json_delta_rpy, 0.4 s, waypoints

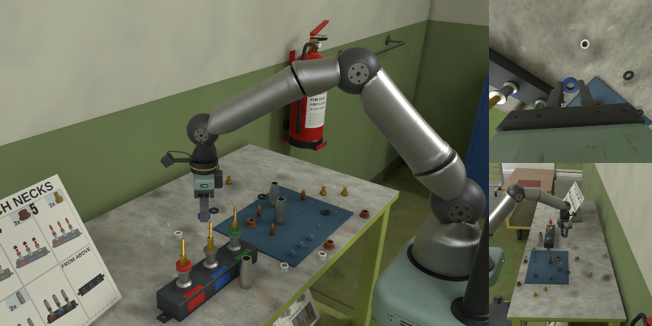R 550 292 918, 0 0 -100, 68 -73 0, 30. Base. Camera -137 1035 1525, 55 -72 -42, -79 -61 2

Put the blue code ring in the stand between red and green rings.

{"arm": {"position": {"x": -92.7, "y": 82.5, "z": 97.8}, "rotation": {"roll": 0.0, "pitch": 0.4, "yaw": 1.1}, "grip": 0.00}, "base": {"forward": 0.0, "left": -0.2, "turn_left": 0.0}}
